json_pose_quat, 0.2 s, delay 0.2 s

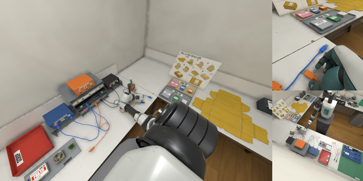R 384 -520 31, 37 -51 -78, -81 -58 0, 18, tips 15 23 125, 15 70 125, 7 44 74, -10 40 66, -22 39 59. Base. Head -50 48. Camera 42 -65 748, 43 -51 -75, -77 -64 0
{"arm": {"position": [0.384, -0.520, 0.031], "rotation": [0.153, 0.839, -0.429, 0.297], "gripper": 0.018, "thumb": [0.015, 0.023, 0.125], "index": [0.015, 0.070, 0.125], "middle": [0.007, 0.044, 0.074], "ring": [-0.010, 0.040, 0.066], "little": [-0.022, 0.039, 0.059]}, "base": [0.000, 0.000, 0.000], "head": [-0.871, 0.838]}

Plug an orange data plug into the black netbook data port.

{"arm": {"position": [0.390, -0.532, 0.013], "index": [0.015, 0.069, 0.125], "middle": [0.007, 0.043, 0.073], "little": [-0.021, 0.038, 0.059]}, "head": [-0.868, 0.839]}
